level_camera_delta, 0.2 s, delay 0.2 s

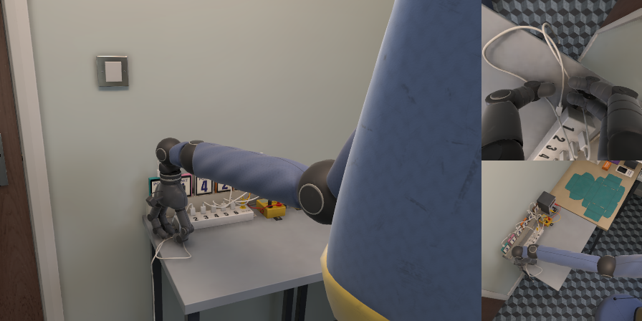R -179 598 1066, 0 100 0, -77 0 64, 18, tips 0 -21 158, 15 19 160, -15 20 160. Base. Camera 602, 1 31 95, 100 -4 0

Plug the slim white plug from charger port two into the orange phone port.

R501501500500500500490t500505500i500495500m500495500 B500500500
